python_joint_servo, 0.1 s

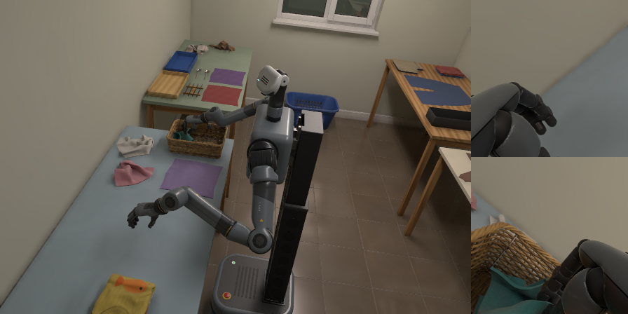R joints -12 75 -20 91 -26 -2 99, 546 -484 895, 38 0 -93, 93 3 38, 2, tips 7 32 123, 23 47 124, 6 53 127, -13 50 122. L joints -15 46 4 129 30 -61 24, 500 366 973, 18 -1 -98, -98 0 -18, 42, tips 17 -18 124, 26 -76 125, 6 -76 125, -15 -76 121. Torso joints 711. Base. Camera 62 1423 2098, 7 -82 -57, -98 -15 9
right.servo_j([-0.218, 1.305, -0.351, 1.583, -0.456, -0.032, 1.723])
right.gripper.move(0.002)
right.move_thumb(0.007, 0.032, 0.123)
right.move_index(0.023, 0.047, 0.124)
right.move_middle(0.006, 0.053, 0.127)
right.move_ring(-0.013, 0.050, 0.122)
left.servo_j([-0.265, 0.803, 0.062, 2.259, 0.531, -1.064, 0.419])
left.gripper.move(0.042)
left.move_thumb(0.017, -0.018, 0.124)
left.move_index(0.026, -0.076, 0.125)
left.move_middle(0.006, -0.076, 0.125)
left.move_ring(-0.015, -0.076, 0.121)
torso.move(0.711)
base.move(0.000, 0.000, 0.000)

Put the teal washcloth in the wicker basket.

right.servo_j([-0.237, 1.295, -0.334, 1.589, -0.462, -0.032, 1.717])
right.gripper.move(0.000)
right.move_thumb(0.020, 0.066, 0.110)
right.move_index(0.022, 0.031, 0.116)
right.move_middle(0.006, 0.038, 0.119)
right.move_ring(-0.012, 0.048, 0.121)
left.servo_j([-0.266, 0.803, 0.063, 2.260, 0.531, -1.064, 0.418])
left.move_index(0.027, -0.076, 0.125)
left.move_middle(0.006, -0.076, 0.124)
left.move_ring(-0.016, -0.076, 0.121)
